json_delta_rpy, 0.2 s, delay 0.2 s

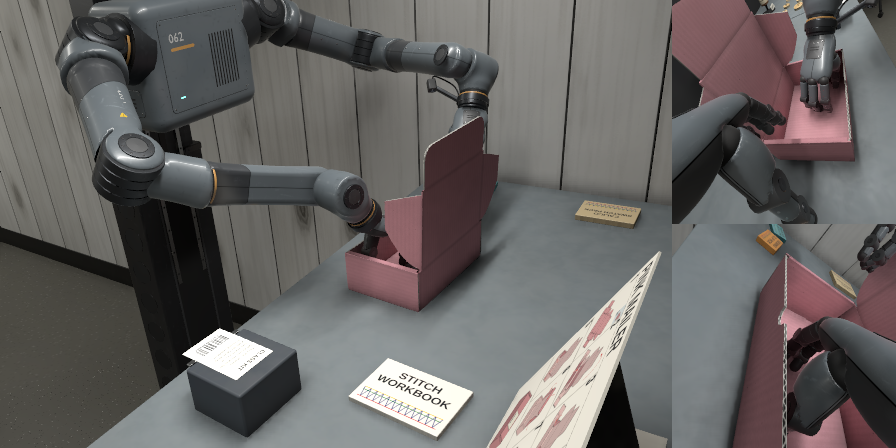R 514 30 18, 1 0 -100, 38 93 1, 59, tips 17 8 123, 27 84 125, 6 83 124, -16 84 121. L 550 237 144, -16 -8 -98, -47 88 1, 96, tips 17 12 122, 29 -106 123, 6 -107 125, -18 -107 121. Base. Camera 1089 -874 627, -55 72 -43, 81 58 -8

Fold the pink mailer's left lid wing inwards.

{"right": {"grip": 0.43, "thumb": {"thumb_x": 0.0, "thumb_y": 8.2, "thumb_z": -1.2}, "index": {"index_x": -1.0, "index_y": -5.6, "index_z": -1.1}, "middle": {"middle_x": 0.0, "middle_y": -3.1, "middle_z": -1.1}}}
